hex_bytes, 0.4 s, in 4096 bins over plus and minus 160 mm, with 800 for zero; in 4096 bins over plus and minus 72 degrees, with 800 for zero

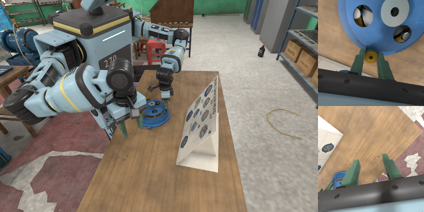R -117 430 427, 0 100 0, -78 0 -63, 50. L 1 657 841, 0 100 1, -1 -1 100, 27. Base. Camera 745, -4 62 79, 100 6 0

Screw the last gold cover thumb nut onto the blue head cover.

8008008008008008008BE7FA8077F97F07FED7CFFF800800800
